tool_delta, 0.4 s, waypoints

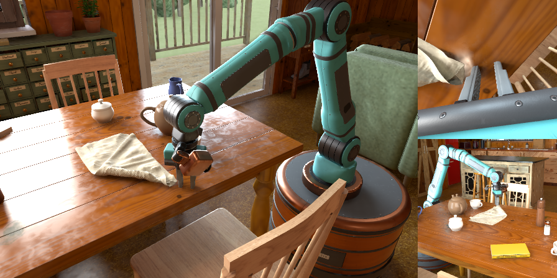R -63 559 723, 0 100 0, 99 0 -14, 24. Camera 1331, 0 49 87, 100 0 0

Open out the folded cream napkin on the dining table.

R515480461500500500500
